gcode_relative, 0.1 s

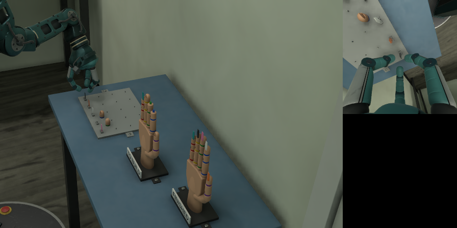R 243 319 64, 0 0 -100, -93 37 0, 26, tips 0 -22 152, 18 11 152, -19 11 152. Base. Camera 905 -1133 1088, -19 79 -58, 96 27 5

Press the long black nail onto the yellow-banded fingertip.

G91 G1 X0.0 Y0.2 Z-5.2 A0.0 B0.0 C0.0 S26.6
